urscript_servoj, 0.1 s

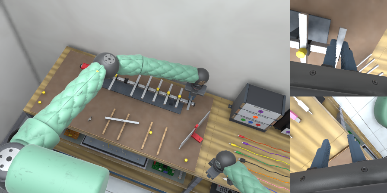R joints 88 70 -117 122 -108 66 -15, 581 -393 104, 0 0 -100, -94 34 0, 36. L joints 84 6 -107 60 94 -72 65, 921 -113 121, -1 0 -100, 18 -98 0, 11. Torso joints 846. Camera 48 -202 1455, 47 20 -86, 50 -86 7
servoj([1.5340, 1.2263, -2.0413, 2.1265, -1.8783, 1.1498, -0.2543]) # right
rq_move(171) # right
servoj([1.4738, 0.0962, -1.8730, 1.0534, 1.6393, -1.2487, 1.1425]) # left
rq_move(230) # left
set_torso([0.846])

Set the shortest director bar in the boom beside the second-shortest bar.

servoj([1.4739, 0.0976, -1.8720, 1.0561, 1.6381, -1.2458, 1.1457]) # left
rq_move(255) # left
